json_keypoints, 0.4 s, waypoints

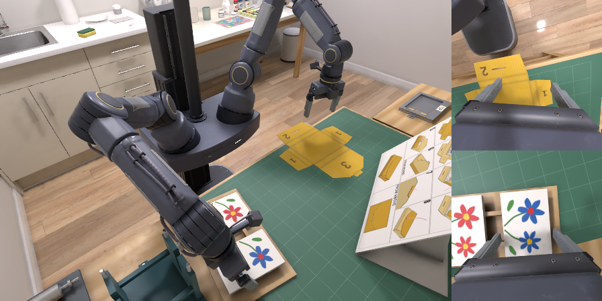R 586 -280 38, 6 34 -94, 98 -19 0, 110. L 357 316 84, -4 -2 -100, 33 94 -3, 104. Base. Camera 798 -456 637, -60 44 -67, 62 79 -4
{"right": {"points": [578.8, -320.4, 150.8, 522.3, -268.0, 38.1, 650.0, -292.2, 37.8]}, "left": {"points": [362.1, 318.5, 203.4, 377.0, 374.6, 81.4, 336.7, 257.4, 85.7]}, "base": [0.0, 0.0, 0.000]}

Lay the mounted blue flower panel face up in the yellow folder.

{"right": {"points": [577.8, -321.4, 149.4, 529.5, -269.0, 37.0, 642.4, -291.0, 37.1]}, "left": {"points": [363.0, 318.0, 204.2, 378.0, 374.0, 82.2, 337.6, 256.9, 86.5]}, "base": [-0.3, -0.2, 0.000]}
